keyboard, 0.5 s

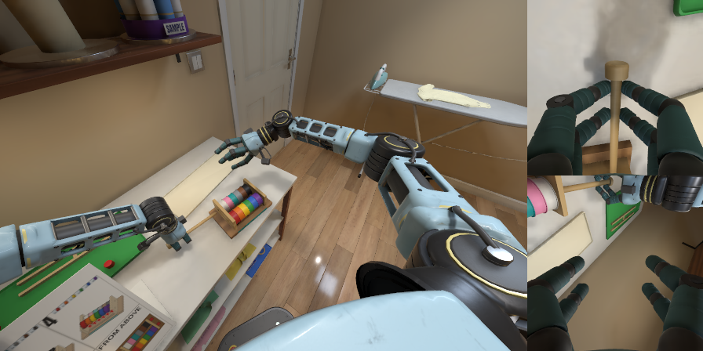R -123 402 443, -86 45 -26, -28 -82 -50, 67, tips 18 -42 131, 19 42 132, -19 41 131, -19 -41 131. L -301 617 261, -12 99 13, -69 -17 70, 7, tips 19 12 130, 19 -11 130, -19 -11 130, -19 12 130. Base. Camera 1450, 0 74 68, 100 0 0

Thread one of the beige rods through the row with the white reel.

R> x1 L> d19 w18 i1 q1 x7
